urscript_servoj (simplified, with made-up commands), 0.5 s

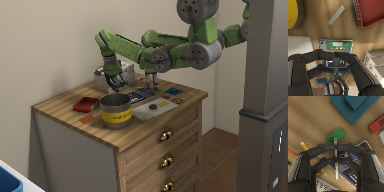R joints -25 -4 61 39 40 -117 -71, 502 -2 910, 2 1 -100, -71 71 0, 0, tips 19 -8 130, 18 8 130, -18 8 130, -18 -7 131. L joints 6 -8 71 42 58 -135 -142, 521 215 971, -2 -13 -99, 99 -14 0, 0, tips 0 0 147, 18 -11 108, -18 -11 108, -18 11 108. Torso joints 806. Base. Camera -632 1231 1628, 63 -65 -41, -74 -67 -6
right: servoj([-0.4328, -0.0627, 1.0588, 0.6890, 0.6912, -2.0437, -1.2388])
right: rq_move(255)
right: set_thumb([0.019, -0.008, 0.130])
right: set_index([0.018, 0.008, 0.130])
right: set_middle([-0.018, 0.008, 0.130])
right: set_ring([-0.018, -0.007, 0.131])
left: servoj([0.1125, -0.1439, 1.2364, 0.7306, 1.0129, -2.3529, -2.4789])
left: rq_move(255)
left: set_thumb([0.000, 0.000, 0.147])
left: set_index([0.018, -0.011, 0.108])
left: set_middle([-0.018, -0.011, 0.108])
left: set_ring([-0.018, 0.011, 0.108])
set_torso([0.806])
set_base([0.000, 0.000, 0.0000])

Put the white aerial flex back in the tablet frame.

right: servoj([-0.5136, 0.1377, 0.9048, 0.6154, 0.6788, -2.0043, -1.5467])
right: rq_move(254)
right: set_thumb([0.019, -0.007, 0.129])
right: set_index([0.018, 0.005, 0.128])
right: set_middle([-0.018, 0.004, 0.129])
right: set_ring([-0.018, -0.004, 0.129])
left: servoj([0.1130, -0.1439, 1.2365, 0.7303, 1.0137, -2.3531, -2.4792])
left: set_index([0.018, -0.012, 0.109])
left: set_middle([-0.018, -0.011, 0.109])
set_base([0.000, 0.000, 0.0001])
